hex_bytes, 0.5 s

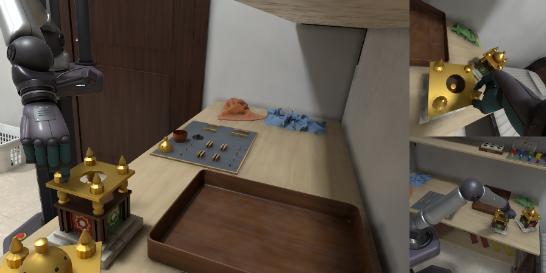R -261 298 510, 1 100 0, 54 -1 -84, 8, tips 11 32 124, 19 64 126, 7 45 70, -10 41 62, -22 40 56. Camera 472, 3 37 93, 100 -8 0

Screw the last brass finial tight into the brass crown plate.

8028008008008007FFD677E972181A7E98E0830800800800800800800800800800
